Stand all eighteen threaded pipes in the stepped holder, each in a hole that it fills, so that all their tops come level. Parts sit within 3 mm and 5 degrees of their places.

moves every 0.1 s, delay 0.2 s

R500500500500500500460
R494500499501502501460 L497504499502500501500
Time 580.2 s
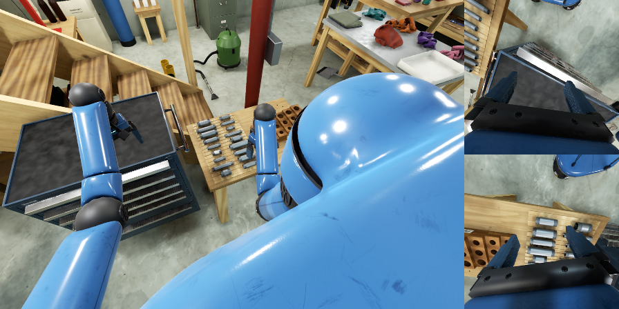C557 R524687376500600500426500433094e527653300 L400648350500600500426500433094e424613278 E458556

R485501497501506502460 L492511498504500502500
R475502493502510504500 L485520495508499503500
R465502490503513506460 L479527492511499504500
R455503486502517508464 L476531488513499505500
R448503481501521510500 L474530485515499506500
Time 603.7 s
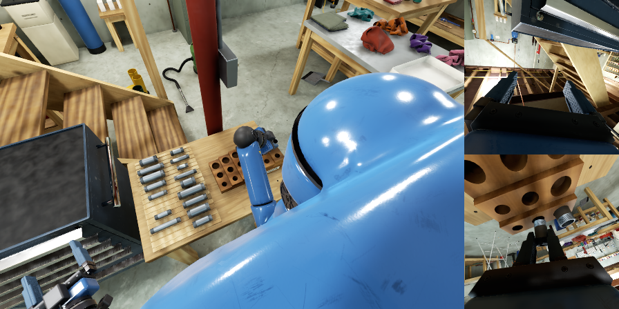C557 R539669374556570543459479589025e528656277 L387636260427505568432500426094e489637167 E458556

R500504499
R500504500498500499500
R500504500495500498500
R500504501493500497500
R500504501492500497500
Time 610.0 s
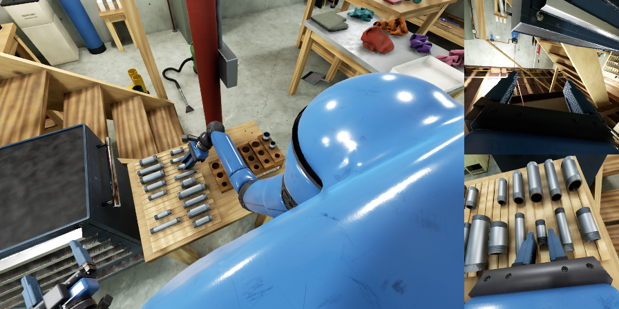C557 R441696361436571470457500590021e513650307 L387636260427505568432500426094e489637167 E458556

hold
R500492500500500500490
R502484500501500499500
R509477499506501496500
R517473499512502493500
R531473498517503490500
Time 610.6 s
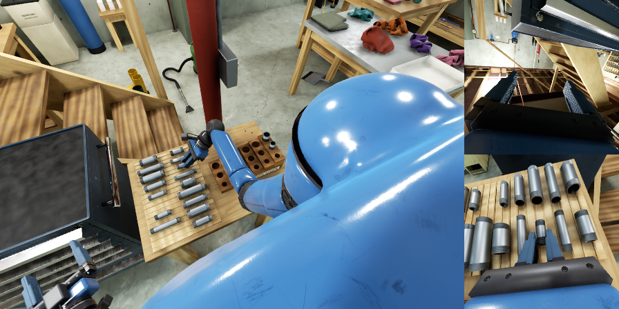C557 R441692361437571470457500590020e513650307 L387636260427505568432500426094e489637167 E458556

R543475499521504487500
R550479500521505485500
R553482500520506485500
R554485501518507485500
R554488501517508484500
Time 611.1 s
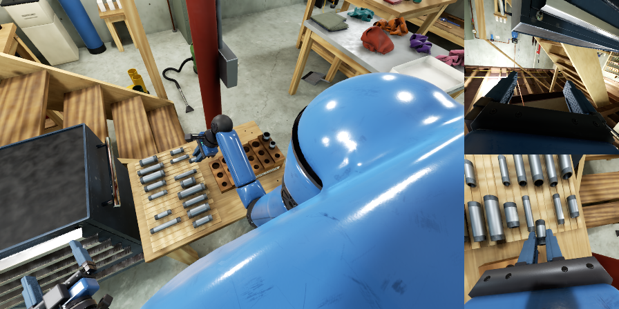C557 R460678361452588501461478589020e520655293 L387636260427505568432500426094e489637167 E458556

R555489501515508483500
R556489501513509482500
R556490501511509481500
R557492501509509480500
R557493501507508479500
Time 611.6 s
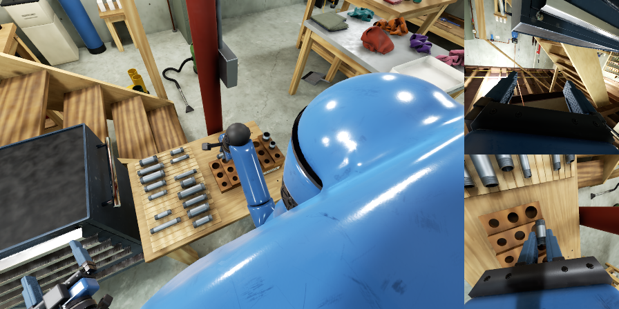C557 R490671361482592535465461585020e527656277 L387636260427505568432500426094e489637167 E458556

R557493501505508479500
R558493501503508478500
R557494501502507477500
R553496500501506475500
R546498500500505476500
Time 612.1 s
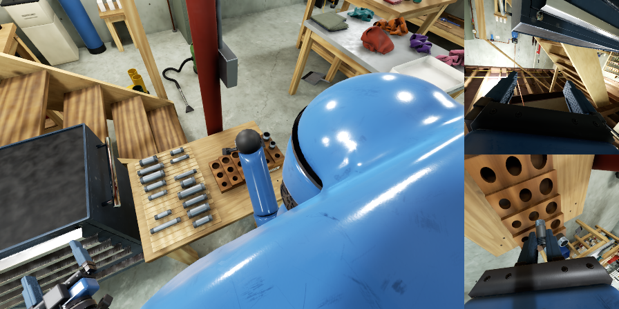C557 R521666362523586546463464586020e530656270 L387636260427505568432500427094e489637167 E458556

R533500500500503480500
R522502500499502485500
R511503500499501492500
R504502501
hold
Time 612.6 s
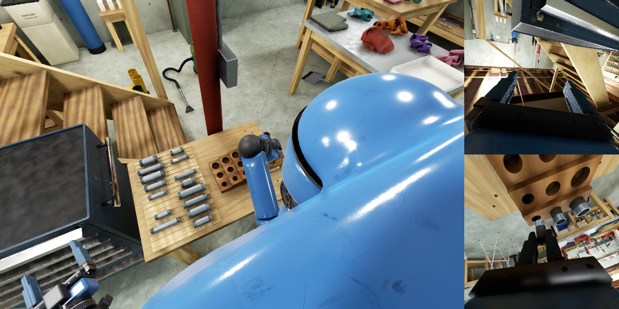C557 R542666362556570543459478589020e531656267 L387636260427505568432500427094e489637167 E458556

R500500500
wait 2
R500500500
R500502500
R499504499501500500500
R499505499
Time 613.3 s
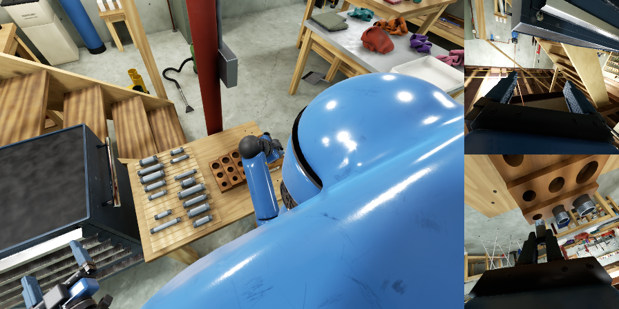C557 R544666362558569543459479589020e531656266 L387636260427505568432500426094e489637167 E458556

R500505499
R500505499
R500505499
R500505499499500500500
R500505500497500499500
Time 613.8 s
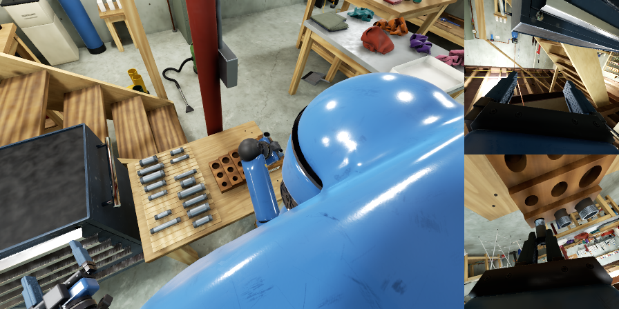C557 R543669362558569543459479589020e531655265 L387636260427505568432500426094e489637167 E458556

R500504500495500498500
R499504501494500497500
R499504501493500497500
R499503501493500497500
R499504501493500497500
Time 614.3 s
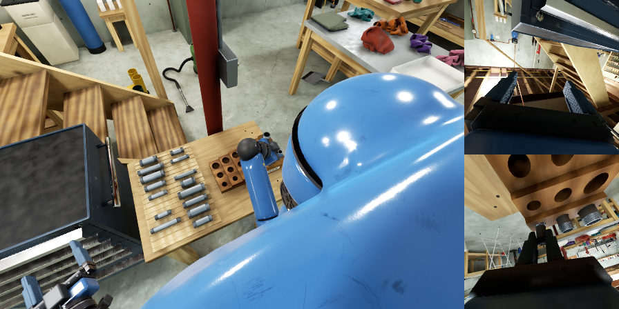C557 R543672362560570540458485590020e531656267 L387636260427505568432500426094e489637167 E458556

R499504502494500498500
R499504502495500498500
R499503501497500499500
R500501500
hold
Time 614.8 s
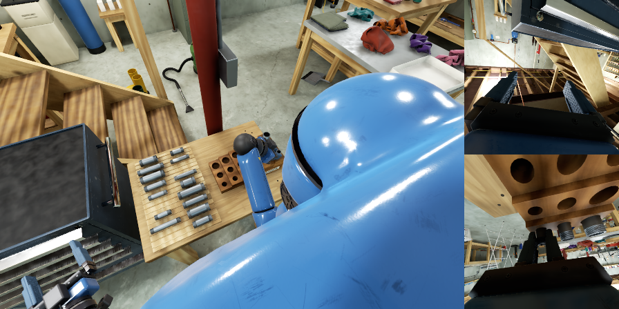C557 R543674363564571531458498591020e529656273 L387636260427505568432500426094e489637167 E458556

hold
R500500500499500500510
R500500500499500500509
R500499500
R500498500
R500497500
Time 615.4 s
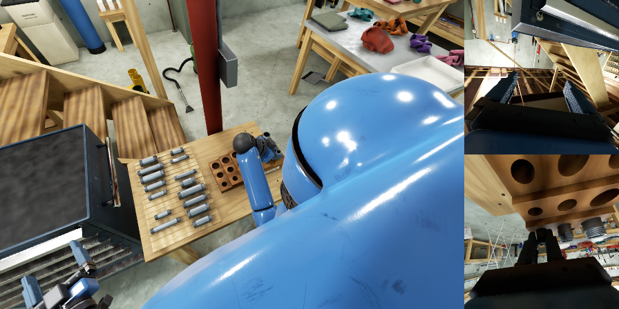C557 R543674364564571530458500591027e529656273 L387636260427505568432500426094e489637167 E458556

R499497500
R495495498
R489493496501500501500
R480493493501500506500
R472493491501499513500
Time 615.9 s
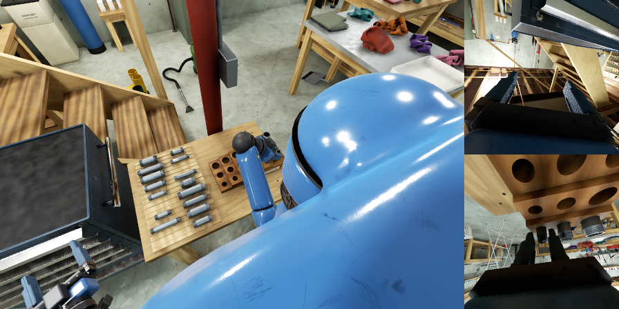C557 R542672363564571530458500591029e529656274 L387636260427505568432500426094e489637167 E458556

R464496490502499519500
R458500489502498523509
R455502489501497524500
R454504490500496524500
R454506490498495523500
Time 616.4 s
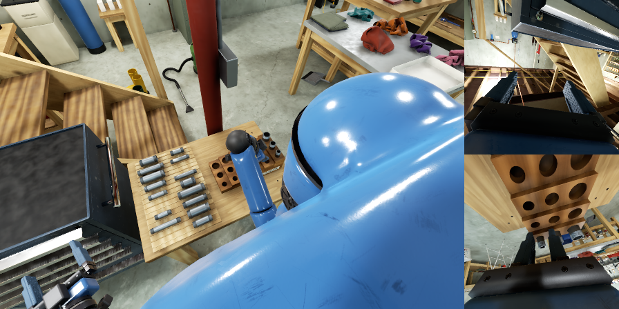C557 R525670358542584533458486590029e529656273 L387636260427505568432500426094e489637167 E458556

R454507490497494523500
R455507490495493522500
R456508491493493521500
R456509491491494521500
R455509491489494520500
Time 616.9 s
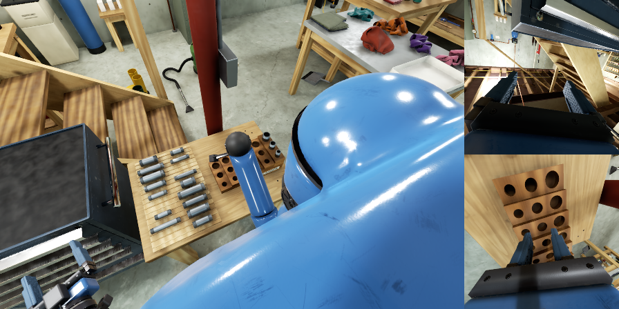C557 R500673352501595531459472587038e530656272 L387636260427505568432500426094e489637167 E458556

R456509491487494519500
R456510491485494518500
R457511491483494518500
R458511491481495518500
R462511492479497517500
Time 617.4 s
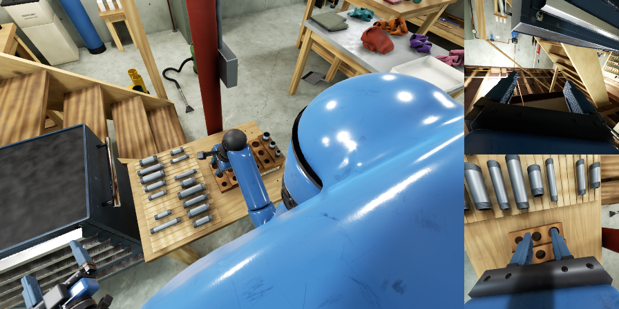C557 R476678347465593508459477588038e528656277 L387636260427505568432500426094e489637167 E458556

R468510494479498516500
R478508496483499514500
R486506498488500510500
R493503499493500505500
R498501500498500502500
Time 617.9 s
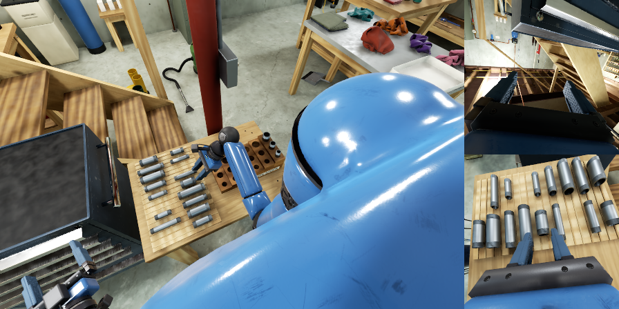C557 R457684343440575474457497590038e524656286 L387636260427505568432500426094e489637167 E458556

R500501499
hold
R500500500
hold
hold
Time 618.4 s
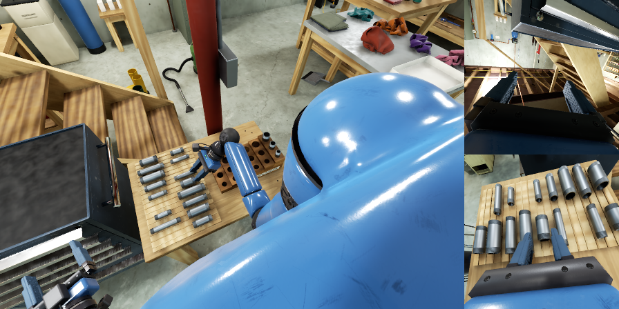C557 R455685343436571470457500590038e523656288 L387636260427505568432500426094e489637167 E458556

hold
R493502498
R487505496
R487511496
R490517497
R494517498
R498514499
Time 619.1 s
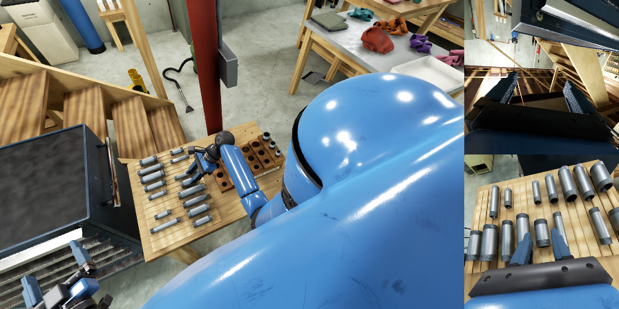C557 R450689341436571470457500590038e523655288 L387636260427505568432500426094e489637167 E458556

R500510500
R500506500500500500484
R500502499
hold
hold
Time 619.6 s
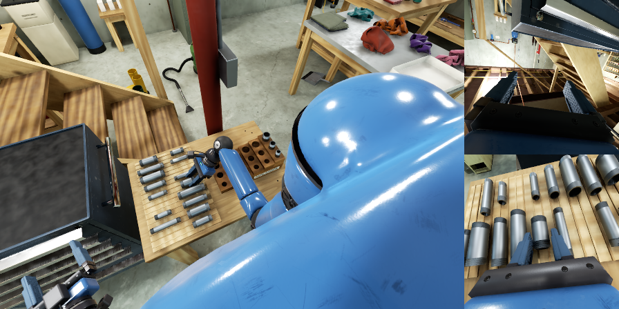C557 R449695341436571470457500590038e522656287 L387636260427505568432500426094e489637167 E458556

hold
hold
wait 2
R501493500
R502485500501500500500
R506478503506500496500
